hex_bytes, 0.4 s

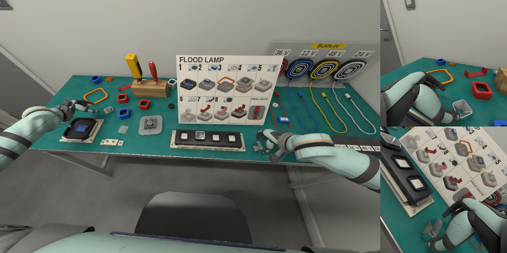R 289 484 225, 0 100 0, -12 0 99, 35, tips 12 7 105, 12 72 105, 6 36 62. L -475 463 415, 52 72 46, 67 0 -75, 34, tips 13 -8 105, 13 -71 106, 5 -37 63. Base. Camera 532, -1 84 54, 100 1 0

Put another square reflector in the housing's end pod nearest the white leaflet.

8268027F17FD48180290E80080080080080080080080080080080080080080080094A800800800800800800800800800800800800
